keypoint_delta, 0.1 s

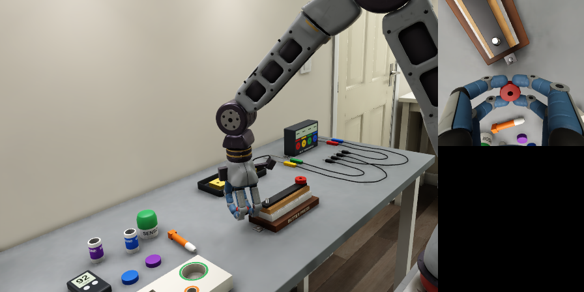R 27 433 783, 0 100 0, 31 0 -95, 6, tips 18 -12 130, 18 10 130, -18 10 130, -18 -11 130. Base. Camera 483, -2 30 95, 100 7 0

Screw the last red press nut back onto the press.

R529474518498500492505500505t500500499i500499500m500499500r500501499 B500500500
